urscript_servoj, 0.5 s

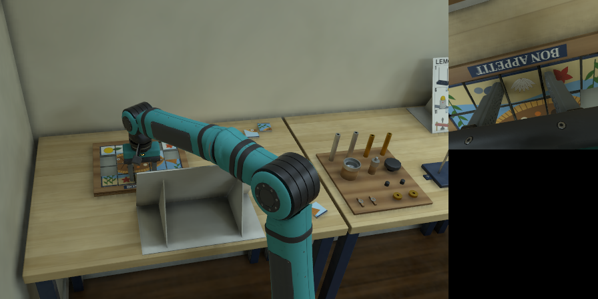R joints -41 9 97 0 73 31, 579 446 31, 0 0 -100, -17 99 0, 61. Base. Camera -540 313 1010, 79 -9 -61, -6 -100 7
servoj([-0.7114, 0.1640, 1.6933, -0.0037, 1.2811, 0.5396])
rq_move(114)
set_base([0.000, 0.000, 0.0000])

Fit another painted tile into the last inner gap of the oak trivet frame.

servoj([-0.7094, 0.1606, 1.6828, -0.0037, 1.2963, 0.5374])
rq_move(105)
set_base([0.000, 0.000, -0.0001])
